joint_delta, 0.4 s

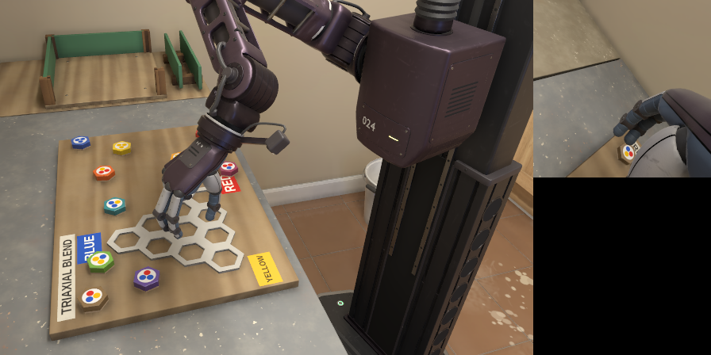R joints 122 16 -119 108 75 -61 94, 506 26 194, 0 0 -100, 100 7 0, 42, tips 13 14 104, 20 69 105, 5 69 105, -8 34 55, -18 33 50. Torso joints 612. Base. Camera 722 500 632, -47 -67 -57, -83 55 5

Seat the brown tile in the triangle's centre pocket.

R400534444355455613367511t499492500i500503500m500503500r500500501l501500500 B500500500
